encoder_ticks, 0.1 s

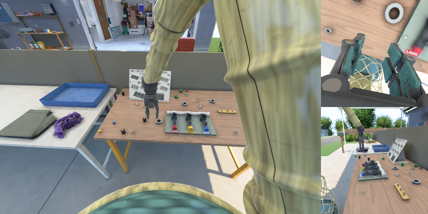R joints 148 -14 22 110 -1 -36 27, 642 48 165, -1 -1 -100, 0 -100 1, 45. Torso joints 610. Base. Head 0 41. Camera 135 -1 667, 76 -1 -65, -1 -100 0
3732,1891,2294,3298,2031,1636,2352,45,610,0,0,2048,2043,2513

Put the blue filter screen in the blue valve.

3685,1890,2349,3244,1950,1623,2460,45,610,0,0,2048,2043,2513
